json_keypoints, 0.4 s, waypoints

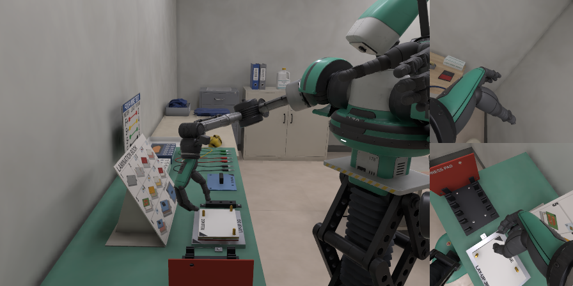R 470 -219 154, -46 25 -85, 89 12 -45, 34, tips 15 22 124, 21 71 125, 4 71 125, -13 72 122, -28 74 110. L 506 375 585, 93 -21 -29, -25 -97 -8, 96, tips 15 12 123, 21 -106 124, 4 -106 125, -13 -107 122, -28 -104 102. Base. Camera 912 710 623, -45 -85 -26, -89 46 2
{"right": {"points": [526.0, -248.9, 256.2, 446.5, -222.6, 166.2, 494.0, -216.2, 142.0], "thumb": [15.0, 22.4, 124.4], "index": [20.8, 70.8, 124.8], "middle": [4.1, 71.5, 125.3], "ring": [-12.6, 71.9, 121.8], "little": [-27.8, 74.2, 109.6]}, "left": {"points": [394.1, 400.7, 620.0, 491.9, 319.2, 580.6, 520.5, 431.2, 590.4], "thumb": [15.0, 12.0, 123.1], "index": [21.1, -105.6, 124.2], "middle": [4.0, -106.2, 125.3], "ring": [-12.6, -106.9, 121.5], "little": [-28.1, -104.4, 102.2]}, "base": [0.0, 0.0, 0.000]}

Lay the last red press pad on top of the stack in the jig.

{"right": {"points": [555.0, -103.3, 283.3, 489.1, -97.4, 179.7, 533.4, -71.2, 166.6], "thumb": [15.1, 22.7, 124.3], "index": [20.9, 70.7, 124.9], "middle": [4.1, 71.7, 125.4], "ring": [-12.6, 71.8, 121.9], "little": [-27.5, 74.8, 109.6]}, "left": {"points": [394.6, 401.2, 619.8, 492.4, 319.6, 580.3, 521.0, 431.6, 590.1]}, "base": [0.1, 0.1, 0.000]}
